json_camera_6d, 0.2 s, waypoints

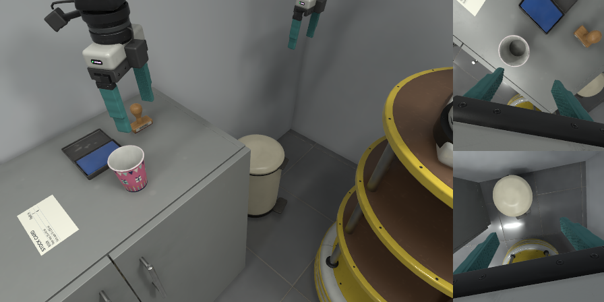R 255 -381 997, -5 68 73, 65 -53 54, 110. L -175 -80 565, 3 70 71, 25 -69 67, 87. Camera 1328, -2 -70 -71
{"right": {"position": [0.255, -0.381, 0.997], "rotation": [-0.756, -0.502, 0.420, 0.652, -0.532, 0.539], "gripper": 0.110}, "left": {"position": [-0.175, -0.080, 0.565], "rotation": [-0.967, -0.162, 0.197, 0.253, -0.694, 0.674], "gripper": 0.087}}

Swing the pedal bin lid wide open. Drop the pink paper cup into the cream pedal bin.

{"right": {"position": [0.256, -0.339, 1.025], "rotation": [-0.756, -0.507, 0.414, 0.652, -0.532, 0.540], "gripper": 0.110}, "left": {"position": [-0.200, -0.044, 0.567], "rotation": [-0.993, -0.068, 0.096, 0.116, -0.711, 0.694], "gripper": 0.087}}
